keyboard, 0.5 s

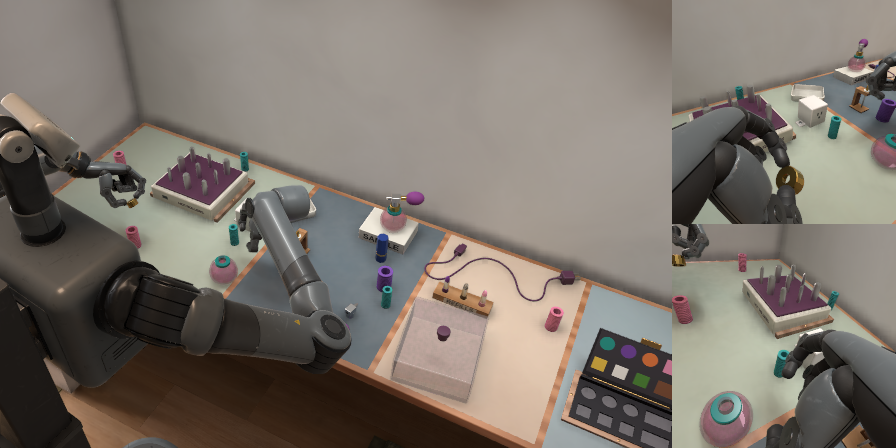R -185 1116 1131, -38 91 -16, -23 8 97, 31, tips 17 14 109, 27 79 110, 6 44 75, -13 40 67. L -478 1090 1230, 44 81 -39, -66 0 -75, 10, tips 17 -27 108, 25 -62 109, 6 -45 64, -14 -43 56. Base. Camera 1230, 2 68 73, 100 -3 0

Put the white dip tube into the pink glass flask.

R> d33 f2 w10 k1 e21 j1 x1 L> x10
